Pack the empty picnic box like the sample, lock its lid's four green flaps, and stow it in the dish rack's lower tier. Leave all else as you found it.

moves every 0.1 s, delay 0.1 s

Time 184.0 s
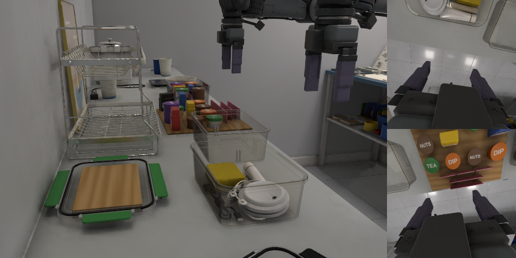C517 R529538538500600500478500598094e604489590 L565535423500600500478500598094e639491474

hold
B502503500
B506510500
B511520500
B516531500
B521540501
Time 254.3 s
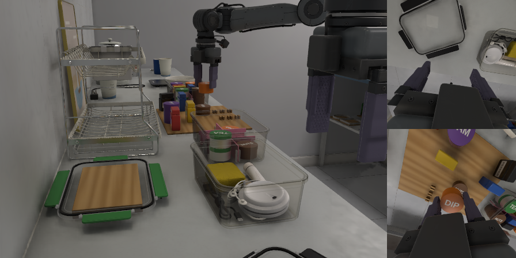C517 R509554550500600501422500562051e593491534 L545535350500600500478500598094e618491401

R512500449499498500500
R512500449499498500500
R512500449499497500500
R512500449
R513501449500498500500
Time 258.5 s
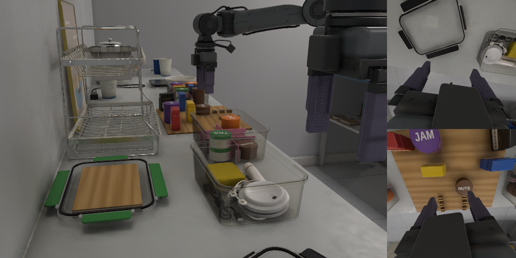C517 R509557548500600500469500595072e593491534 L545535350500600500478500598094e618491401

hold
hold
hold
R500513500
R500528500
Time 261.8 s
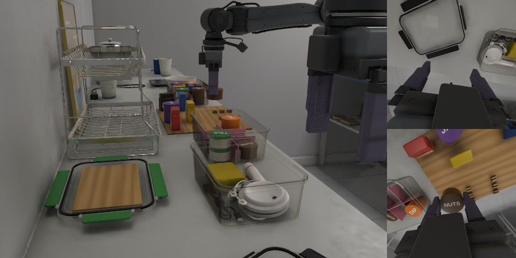C517 R515554525500600500505500600053e604492531 L545535350500600500478500598094e618491401

R512500448499511500500
R513500448499511500500
R512500448500512500500
R512500449500512500500
R512500448499511500500
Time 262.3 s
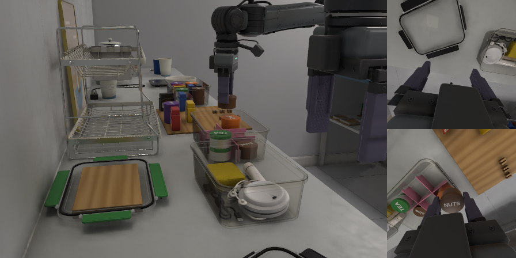C517 R523554493500600501529499596053e604492532 L545535350500600500478500598094e618491401

R513500448499511500500
R512500448500511500500
R512500448500511500500
R511499452499511500500
R507499471499507500500
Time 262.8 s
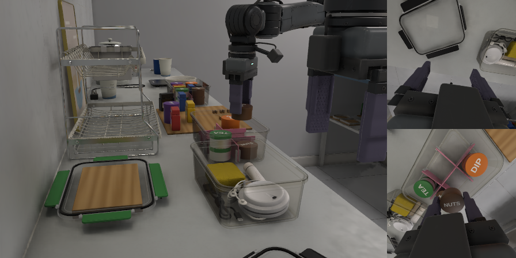C517 R530554464500600501549499587053e596491526 L545535350500600500478500598094e618491401

R502500491
hold
hold
R500511500
R500523501
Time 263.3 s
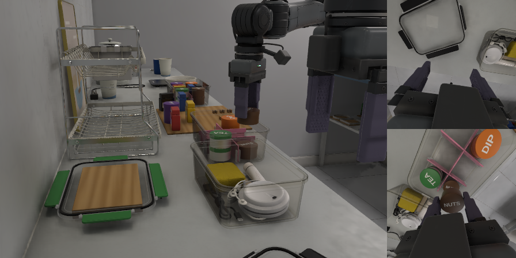C517 R532554457500600500554500584053e594491523 L545535350500600500478500598094e618491401

R500526501
R500523500
R500518500
R500513500500500500510
R500507500500500500506
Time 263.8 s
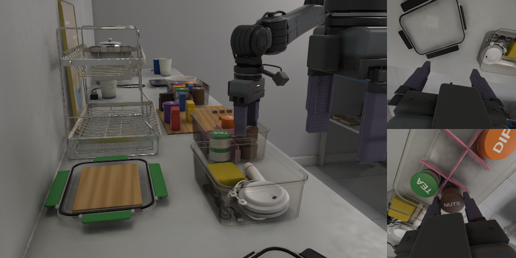C517 R532566457500600500554500584053e593491521 L545535350500600500478500598094e618491401

hold
hold
hold
hold
hold
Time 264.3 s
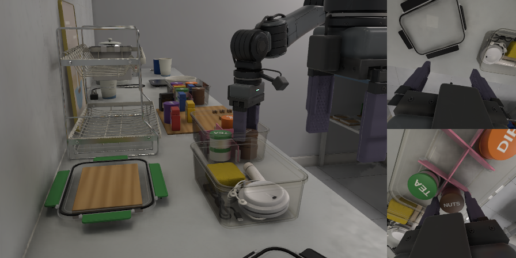C517 R532568457500600500554500584059e593491520 L545535350500600500478500598094e618491401

hold
R500484500
R498470502500500500513
R491472513
R484481525500499500500
R477490535500498500500
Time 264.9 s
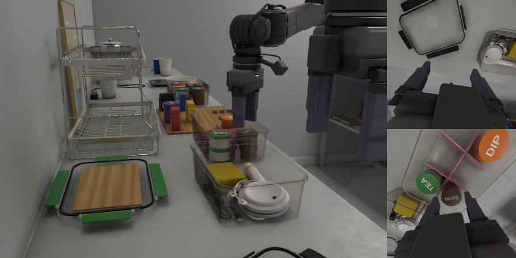C517 R530559459500600500554500584059e594491523 L545535350500600500478500598094e618491401

R473498541501498500500
R472501544501498500500
R471500544500498500500
R471500543500498500500
R471501543500498500500
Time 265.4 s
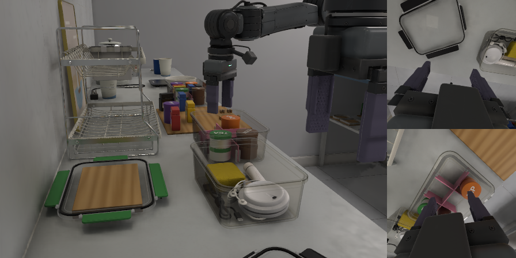C517 R516556482500600500551500586072e594491526 L545535350500600500478500598094e618491401

R471501544500497500500
R471500544
R471500544501498501500
R471500544501498501500
R472500544500498500500
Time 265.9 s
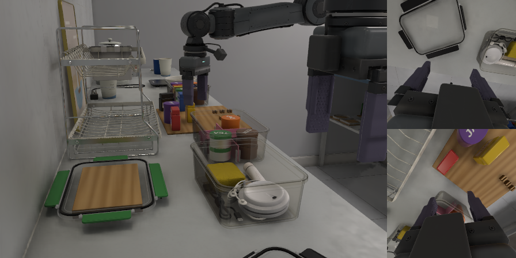C517 R499557506500600500547500588072e586490528 L545535350500600500478500598094e618491401

R472500544500498500500
R471501544500498500500e471492515
R473501541500498500500
R483499526
hold
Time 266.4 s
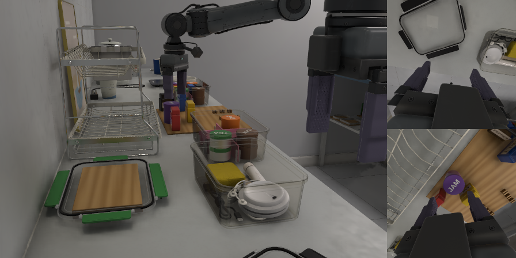C517 R483557530500600500543500590072e571487533 L545535350500600500478500598094e618491401

hold
hold
R500513501
R500526501
R500525500
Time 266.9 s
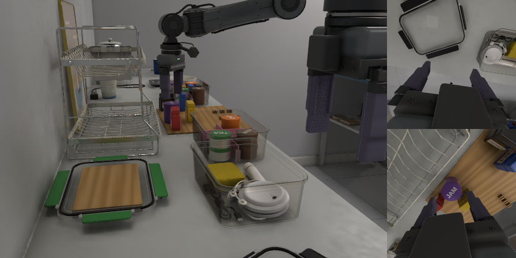C517 R482558531500600500543500590072e570486534 L545535350500600500478500598094e618491401

R499517500
R500509500
hold
hold
R500500500500500500476
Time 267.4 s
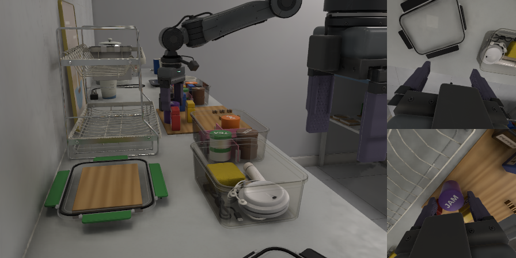C517 R482568532500600500543500590072e567485535 L545535350500600500478500598094e618491401

hold
hold
hold
hold
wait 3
R500486500
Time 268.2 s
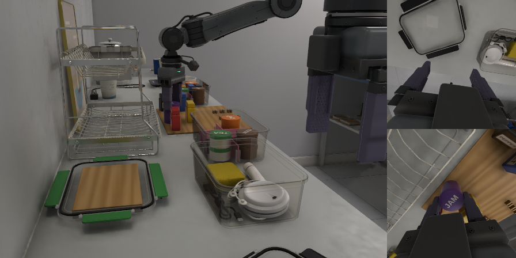C517 R482568532500600500543500590053e567485535 L545535350500600500478500598094e618491401

R500471500
R500461499
R501457497
R507465487500501500500
R515478476500502500500
